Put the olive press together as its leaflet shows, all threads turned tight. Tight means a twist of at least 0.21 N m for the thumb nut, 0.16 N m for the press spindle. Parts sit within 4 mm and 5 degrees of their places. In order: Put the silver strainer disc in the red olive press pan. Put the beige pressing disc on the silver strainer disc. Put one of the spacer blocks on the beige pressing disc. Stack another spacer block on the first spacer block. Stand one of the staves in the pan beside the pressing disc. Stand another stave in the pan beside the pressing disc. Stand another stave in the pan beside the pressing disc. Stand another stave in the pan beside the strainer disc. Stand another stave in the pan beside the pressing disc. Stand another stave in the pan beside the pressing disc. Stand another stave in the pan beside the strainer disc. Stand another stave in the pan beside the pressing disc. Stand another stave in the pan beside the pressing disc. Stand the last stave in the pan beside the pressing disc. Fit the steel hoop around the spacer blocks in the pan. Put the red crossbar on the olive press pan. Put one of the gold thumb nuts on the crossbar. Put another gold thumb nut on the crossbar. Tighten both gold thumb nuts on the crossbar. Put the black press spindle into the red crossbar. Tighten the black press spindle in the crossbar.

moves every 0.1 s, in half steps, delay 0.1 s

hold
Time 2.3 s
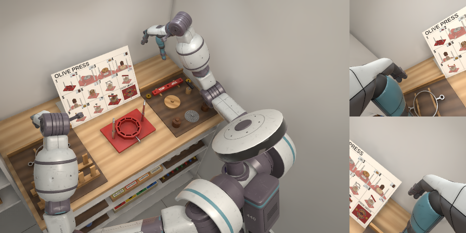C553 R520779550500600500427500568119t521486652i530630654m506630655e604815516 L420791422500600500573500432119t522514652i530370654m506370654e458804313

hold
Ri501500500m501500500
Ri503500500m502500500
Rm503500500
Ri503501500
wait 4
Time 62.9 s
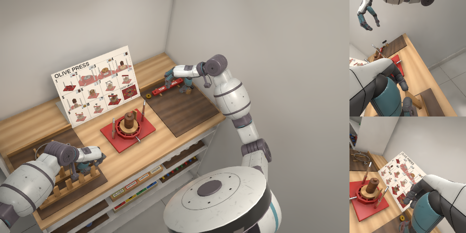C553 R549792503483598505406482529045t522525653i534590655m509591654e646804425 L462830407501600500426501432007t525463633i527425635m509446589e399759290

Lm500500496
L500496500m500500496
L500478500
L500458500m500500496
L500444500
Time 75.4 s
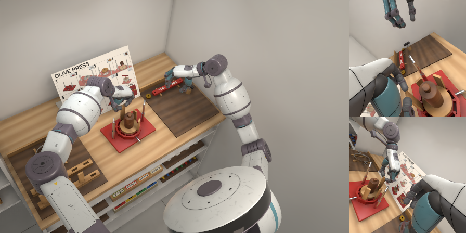C553 R549792503483598505406482529045t522525653i534590655m509591654e646804425 L488821486503600499432501427008t524463633i526424636m509445583e437758363

L499510502e504500502
hold
L500500500
hold
hold
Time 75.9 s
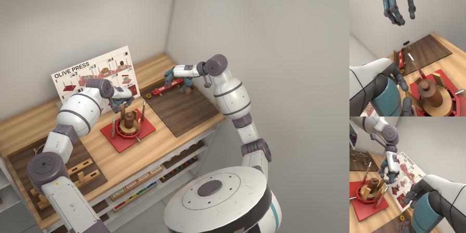C553 R549792503483598505406482529045t522525653i534590655m509591654e646804425 L488823486503600498432501427008t524463633i526424636m509445583e437758363

hold
hold
L498500499
L498498499
hold
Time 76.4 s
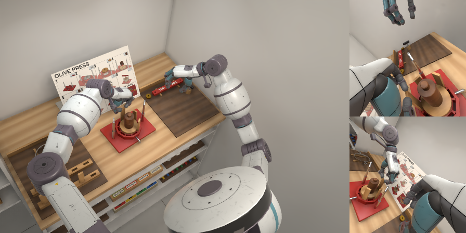C553 R549792503483598505406482529045t522525653i534590655m509591654e646804425 L488823486503600498432501427008t524463633i526424636m509445583e437758363

hold
hold
L500512500
L500522500t500498499m500500501
L500526500t500499500i500501500
L499518502t500501500i500499500m500500499
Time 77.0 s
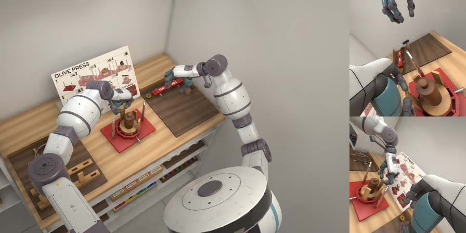C553 R549792503483598505406483529045t522525653i534590655m509591654e646804425 L488827486503600498432501427008t524463633i526425636m509445583e438760363

L500510500m500500499
L500506500t500502500i500498500
L500502500t500504500i499494500m500501504
Lt500504500i499493499m500501507
L500496500t500502500i499495499m500500507
